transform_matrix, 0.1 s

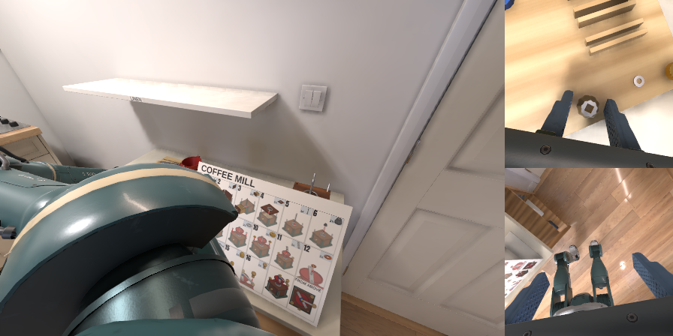R 391 -143 418, 0 0 -100, 0 -100 0, 110. L 49 673 24, 40 -1 -91, 0 -100 0, 42. Base. Head 57 34. Camera 77 74 559, 45 69 -56, 84 -54 0
right matrix: 1.000 0.000 0.000 0.391 0.000 -1.000 0.000 -0.143 0.000 0.000 -1.000 0.418; gripper: 0.110
left matrix: 0.914 -0.005 0.405 0.049 -0.002 -1.000 -0.007 0.673 0.405 0.005 -0.914 0.024; gripper: 0.042
base: 0.000 0.000 0.000
head: 0.998 0.599

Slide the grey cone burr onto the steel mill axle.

left matrix: 0.914 -0.005 0.405 0.049 -0.002 -1.000 -0.007 0.673 0.405 0.005 -0.914 0.023; gripper: 0.002
